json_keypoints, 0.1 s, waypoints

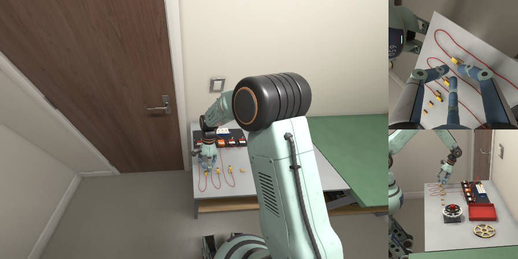R 363 113 48, -42 0 -91, 91 -1 -42, 20, tips 0 -18 146, 15 9 147, -15 9 147. Base. Camera 51 205 688, 67 -4 -74, -6 -100 0
{"arm": {"points": [413.6, 113.1, 157.3, 345.0, 113.6, 56.8, 380.9, 113.1, 40.1], "thumb": [0.0, -18.0, 146.4], "index": [15.5, 9.1, 146.6], "middle": [-15.1, 8.7, 146.8]}, "base": [0.0, 0.0, 0.000]}

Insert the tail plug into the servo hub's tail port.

{"arm": {"points": [412.8, 118.4, 151.1, 349.6, 118.8, 48.1, 374.8, 118.5, 36.4], "thumb": [0.0, -13.0, 146.4], "index": [10.0, 5.8, 146.7], "middle": [-10.1, 5.7, 146.8]}, "base": [-0.2, 0.1, 0.000]}
